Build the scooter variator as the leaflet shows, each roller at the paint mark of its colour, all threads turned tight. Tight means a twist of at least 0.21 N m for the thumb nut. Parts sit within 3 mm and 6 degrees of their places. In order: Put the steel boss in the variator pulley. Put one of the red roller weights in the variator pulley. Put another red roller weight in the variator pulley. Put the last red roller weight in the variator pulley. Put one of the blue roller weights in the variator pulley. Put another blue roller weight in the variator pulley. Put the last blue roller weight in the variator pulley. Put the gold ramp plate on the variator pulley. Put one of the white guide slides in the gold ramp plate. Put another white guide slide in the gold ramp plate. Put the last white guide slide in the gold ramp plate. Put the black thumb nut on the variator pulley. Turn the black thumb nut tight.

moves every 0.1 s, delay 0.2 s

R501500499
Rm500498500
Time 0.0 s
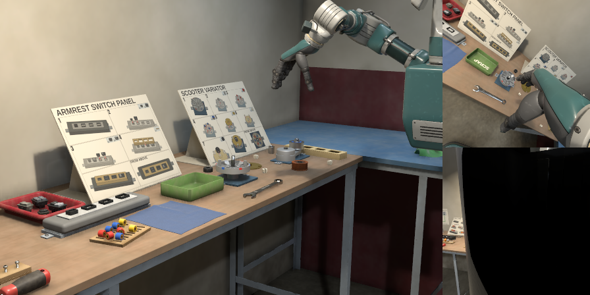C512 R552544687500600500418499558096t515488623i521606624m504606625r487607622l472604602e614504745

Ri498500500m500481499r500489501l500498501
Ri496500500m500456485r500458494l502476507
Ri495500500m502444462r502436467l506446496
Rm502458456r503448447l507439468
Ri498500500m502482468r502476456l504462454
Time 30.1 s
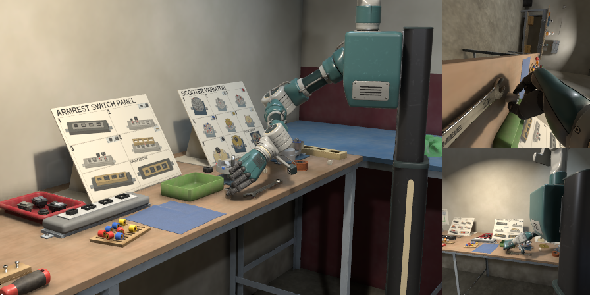C512 R506620679424565505494500400009t516530624i516564625m507545563r490543556l478541551e551570781

Rt500498500i500502500
Rt500497500i500503500
Rt500494500i500506500m500499504r500498504l500500502
Rm500498507l500499503
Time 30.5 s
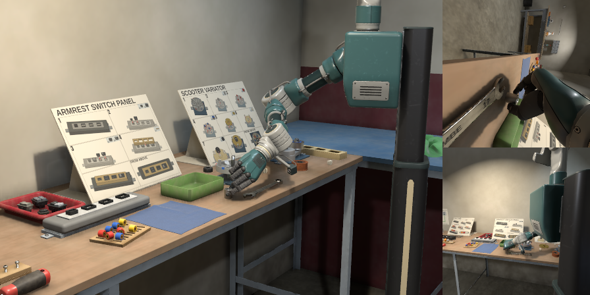C512 R506620679424565505494500400013t516527624i516566625m507545563r490543556l478541551e551570781

Rt499496500i499504500m500498508r500498507l501498506
Rm499500506
R501499499m499501504l500500503
Ri500501500m500500502r500500502l500500502
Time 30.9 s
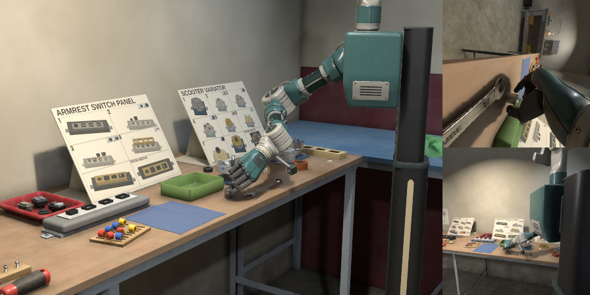C512 R506620679424565505494500400020t515522624i515571625m507543571r490541562l479539556e551570781

R500499499500500497500m500500502r500500502l500500502
R499499500499500491500
R498498500499500483500r500500502
R497498500499500475500l500500501
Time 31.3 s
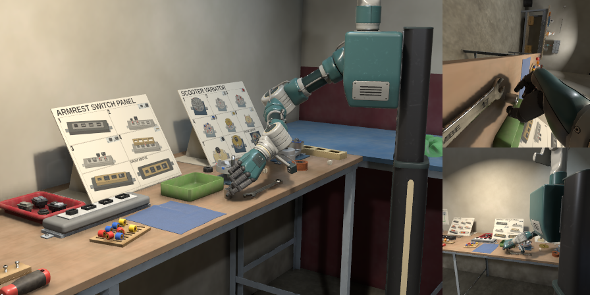C512 R506620679426567505494500400021t515522624i515573625m506543574r490541565l478539558e551570781

R496498500498500472500
R496498500498501472500
R497498500498501472500e485467492
R497497500498501472500e492485491
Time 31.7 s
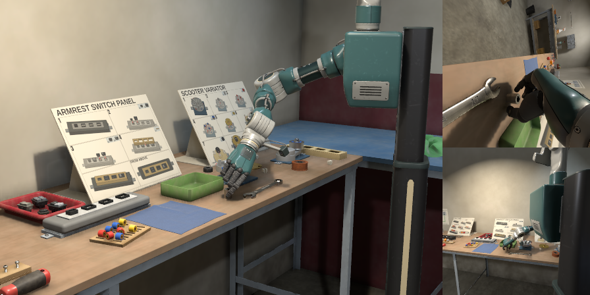C512 R506620679457590503495500400021t515521624i515573625m506543574r490541566l478539560e542554779

R498498499498500474500e499505491
R500499498498499479500
R500499499498499485500
R501499499499500492500
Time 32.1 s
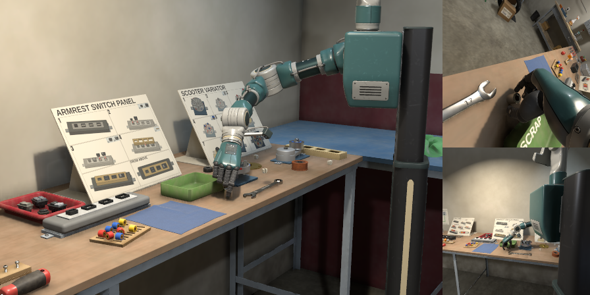C512 R505620679491600501495500400021t515521624i515573625m506543574r490541566l478539560e540552775

hold
hold
R500500499
R497500498500500499500
R495500497500500498500
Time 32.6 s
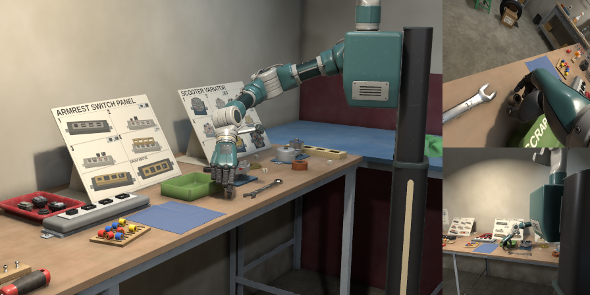C512 R506620678498600500495500400021t515521624i515573625m506543574r490541566l478539560e540553774

R496500497
hold
hold
hold
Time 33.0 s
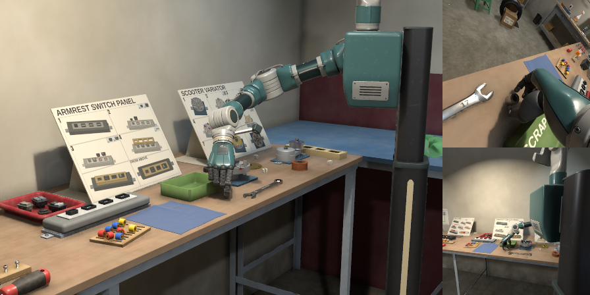C512 R504620678500600500495500400021t515521624i515573625m506543574r490541566l478539560e540554772

Rt500505500i500495500
Rt500511500i500489500
Rt500511500i500489500
Rt500502499i500498499r500500499
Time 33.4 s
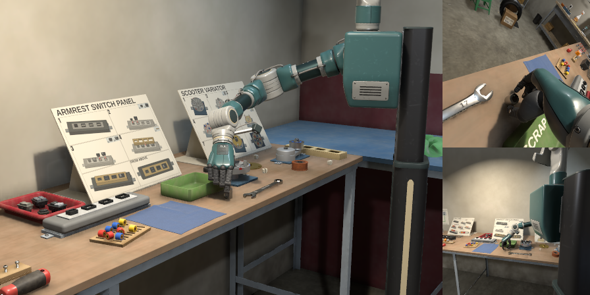C512 R504620678500600500495500400015t515526624i515568625m506543574r490541566l478539560e540554772

Rt501507498i501493498m500500498r500500497l501500498
Rt501509497i502491497m500500497
R501494499r500500497l501500497
R501483499m500500497r500500497
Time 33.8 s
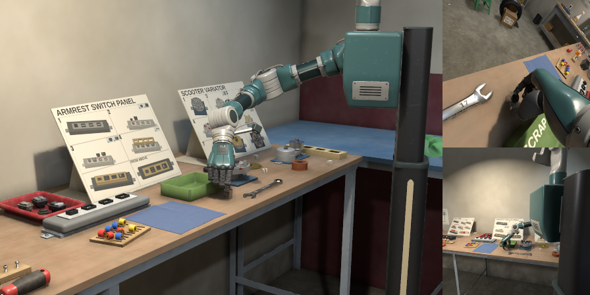C512 R504620678500600500495500400008t515530624i516563625m506543572r490541564l479539558e540554772

R500467500m500500497l501500498
R500453500m500500497r500500497l500500498
R502450508501498500500m500500497l500500498e495471512
R503457521501494500500m500500497r499500497l500500498e500475521
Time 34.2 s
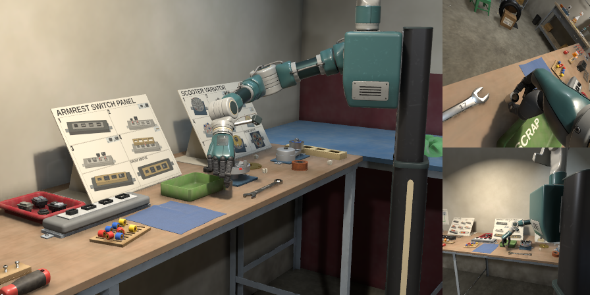C512 R504608678500600500495500400008t515531624i516563625m506543569r491540561l479539556e539548775

R504470534500491500500
R506484543499489499500m500500497r500501497l500501498
R507494546500488499500
R507499547500487499500
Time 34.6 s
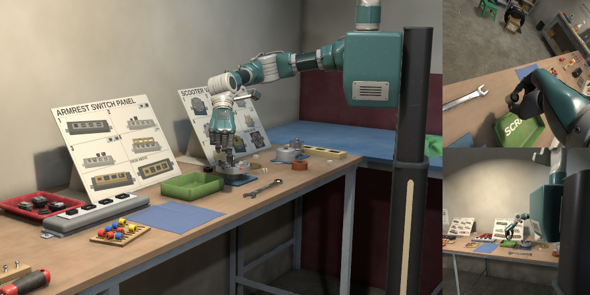C512 R505595690499600500506500400008t515531624i516563625m506543566r490540558l479540553e540541786

R506500546500487499500m500501498r499501499l500501499e515502528
R506500546500487499500e515500526
R506500545500487500500e515500524
R506500545500487500500t501508498m500501500r500502499l500501499e515500522
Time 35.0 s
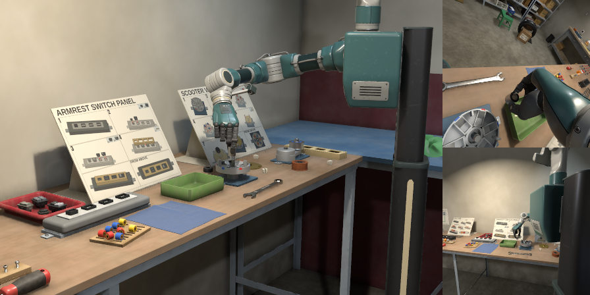C512 R507594710499600500524500403008t515531624i516563625m506544563r490542556l478541552e547542799

R506500540500489499500
R504500531500491499500
R503502519501494499500
R501505508
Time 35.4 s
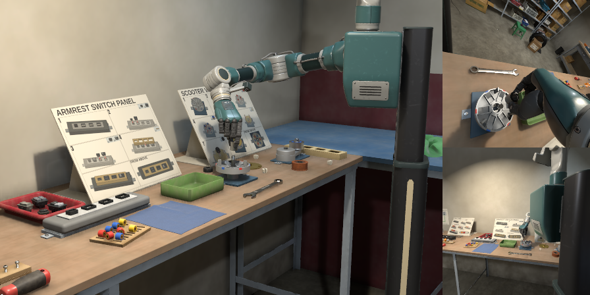C512 R509594727499600499539499408009t515531624i516563625m506545563r490543556l478542551e553542807

R501506500
hold
R501501499
hold
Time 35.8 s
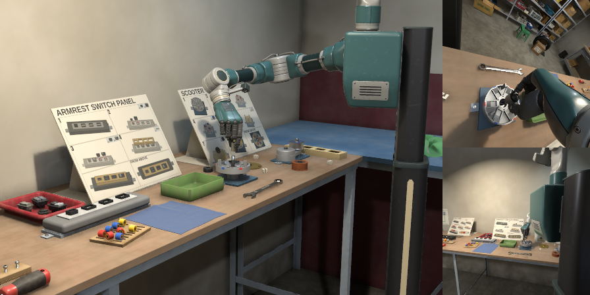C512 R509596730500600500541500409009t515531624i516563625m506545563r490543556l478542551e553543807

hold
R500500498
R499502497
R499504497500500501500
R499505497501500501500
R499505497
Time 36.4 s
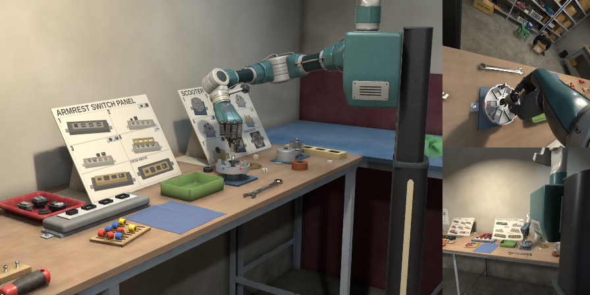C512 R508597729500600500541500409009t515531624i516563625m506545563r490543556l478542551e553544807

R500505497
R500505498
R500505499
R501505499
